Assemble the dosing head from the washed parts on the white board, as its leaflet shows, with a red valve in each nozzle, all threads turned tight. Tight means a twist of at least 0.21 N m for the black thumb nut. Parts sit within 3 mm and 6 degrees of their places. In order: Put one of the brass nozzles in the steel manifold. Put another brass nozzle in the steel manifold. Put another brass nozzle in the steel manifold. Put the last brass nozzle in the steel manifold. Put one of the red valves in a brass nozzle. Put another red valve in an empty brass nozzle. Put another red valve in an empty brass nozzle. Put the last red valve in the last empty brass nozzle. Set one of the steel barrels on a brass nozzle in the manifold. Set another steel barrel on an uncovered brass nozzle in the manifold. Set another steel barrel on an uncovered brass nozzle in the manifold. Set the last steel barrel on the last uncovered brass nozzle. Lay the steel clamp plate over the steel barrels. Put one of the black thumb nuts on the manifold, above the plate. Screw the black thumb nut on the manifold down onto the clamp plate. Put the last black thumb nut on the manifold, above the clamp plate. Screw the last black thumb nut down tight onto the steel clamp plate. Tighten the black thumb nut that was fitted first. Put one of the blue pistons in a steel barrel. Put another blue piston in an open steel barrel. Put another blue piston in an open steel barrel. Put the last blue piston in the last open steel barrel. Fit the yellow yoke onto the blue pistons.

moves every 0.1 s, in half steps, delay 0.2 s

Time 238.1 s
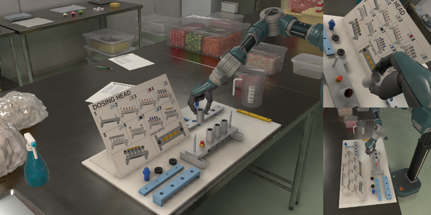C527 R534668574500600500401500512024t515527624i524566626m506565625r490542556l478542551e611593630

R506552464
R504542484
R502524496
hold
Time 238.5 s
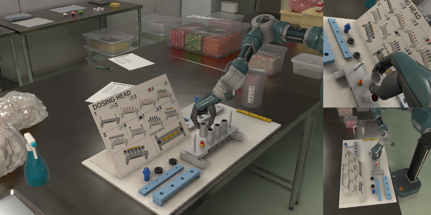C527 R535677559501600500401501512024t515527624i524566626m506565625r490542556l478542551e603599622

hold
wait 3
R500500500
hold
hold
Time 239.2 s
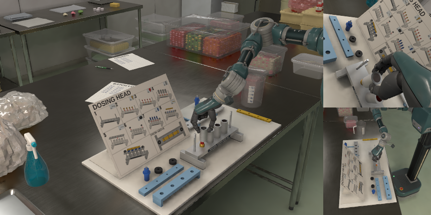C527 R536680559500600500401500512024t515527624i524566626m506565625r490542556l478542551e602601622

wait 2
R500502496
R497504495
R499508494
R500508496501500502500
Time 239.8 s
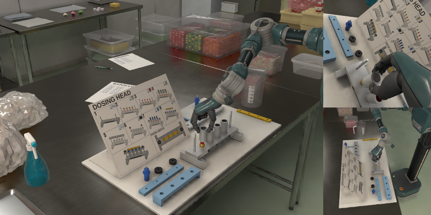C527 R535680559500600500401500512024t515527624i524566626m506565625r490542556l478542551e602601622

R502510496
R501508497
R501508497498500501500
R501508497
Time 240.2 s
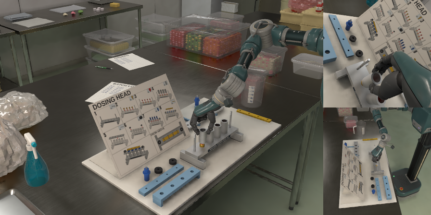C527 R535682559500600500401500512024t515527624i524566626m506565625r490542556l478542551e602603621

R501510497
R501510497501500502500
R502508496
R503508498
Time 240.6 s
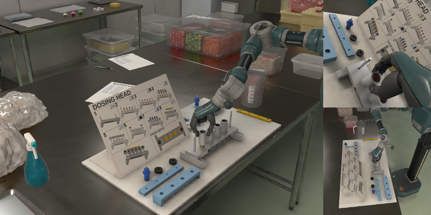C527 R535684559499600499401500512024t515527624i524566626m506565625r490542556l478542551e602605621

R502508499498500501500
R501508497
R501504497
hold
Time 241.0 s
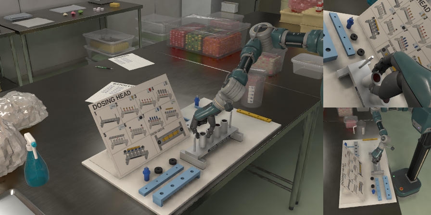C527 R535687559499600499401499512024t515527624i524566626m506565625r490542556l478542551e602606621

hold
R501502497t502516496i499491497m500492497r500501500
Rt501505499i500497499m500497499
Rt500499500i500501500m500501500r500499500
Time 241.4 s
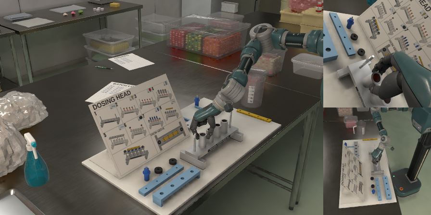C527 R535687559498600499401499512024t515527624i524566626m506565625r490542556l478542551e603607622

Rt500499500i500502500r500499500
Rt500499500i499502500m500502500
Rt500498500i500502500m500503500
Rt500495500i500506500m500507500r500500501l500499501
R501496497t500490500i500510500m500512500r500498503
R502480499t500486500i500514500m500515500r500499506l501498505e497480499
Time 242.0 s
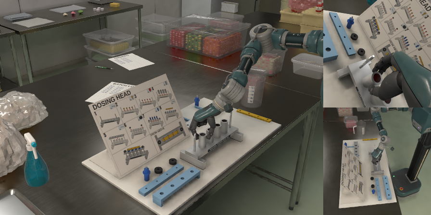C527 R535688559498600499401499512030t515523625i524569626m506568626r490542556l478542551e603607621

R500462500t500484500i500516500m500516500r500499504l501499504
R499448505r500500503l501498504
R500446516502504499500r500500502l500500504
R495462545502508499500r500500502
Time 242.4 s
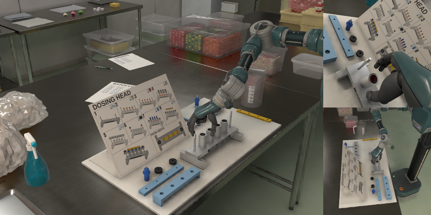C527 R535683559498600499401498512063t515507625i524586626m506586626r490540561l478540555e602604622

R493484572500512500500r500500502l500500502
R491508592500518500500r500500502l501500501e540498534
R490520600500520500500r500500502l501500501e538500531
R491530601502522499500r500500502e531506523
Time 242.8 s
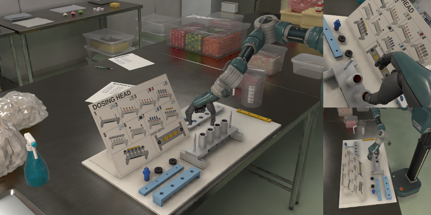C527 R534676570498600499402499518071t515503625i524589626m506589626r490540564l478539559e607599626

R493532600502524499500
R500530600502526499500
R508532601500526500500
R515530601500528500500e537514522
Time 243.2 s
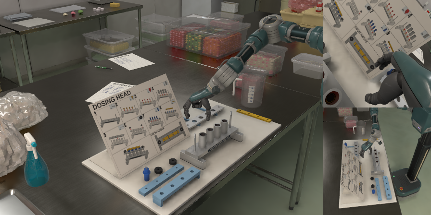C527 R532683591499600500406499534071t515503625i524589626m506589626r490540566l479539560e614600632

R519532601502528499500e532510518
R524530598502526499500e535508519
R531532596502524499500e536516518
R535532596502522499500e542516519
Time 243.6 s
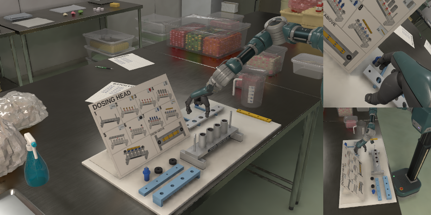C527 R535689613500600500414500551071t515503625i524589626m506589626r490540566l479539560e622603637

R536532593502520499500e534514514
R534534582502518499500e531514512
R528532569501514502500e524512509
R518530545501508502500e514518503
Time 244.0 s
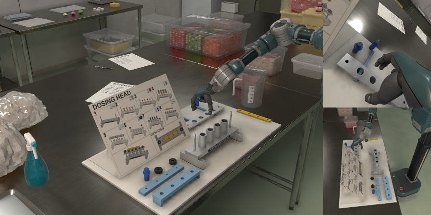C527 R542696633501600500423500564071t515503625i524589626m506589626r490540566l479539560e629606640

R508526521
R504516502
hold
R501498497
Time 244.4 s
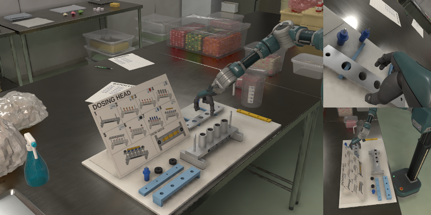C527 R545702641500600500426500567071t515503625i524589626m506589626r490540566l479539560e633609641

hold
Rt500501500i500498500m500497500
R502504496t500504500i500496500m500495500
R502510496
R502514496i500496500m500495500
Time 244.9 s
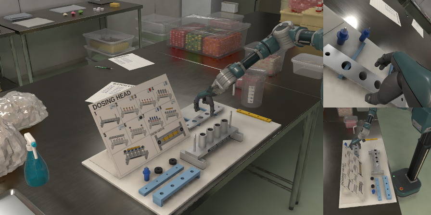C527 R545702641500600501426499567069t515504625i524588626m506588626r490540566l479539560e633609641

R501516497t500503500i500496500m500495500
R501516497t500504500i500496500m500495500
R501514497i500496500m500495500
R501508497t500504500i500495500m500494500
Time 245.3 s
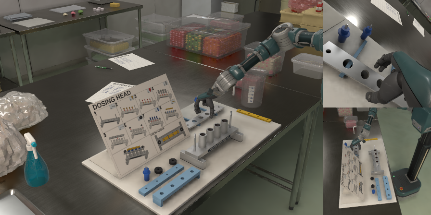C527 R546706641500600501426500567059t515508625i524583626m506582626r490540566l479539560e632611641

R501504497t500504500i500495500m500494500
R501502497t500504500i500495500m500494500
Rt500504500i500494500m500500499
Rt500504500i500494500
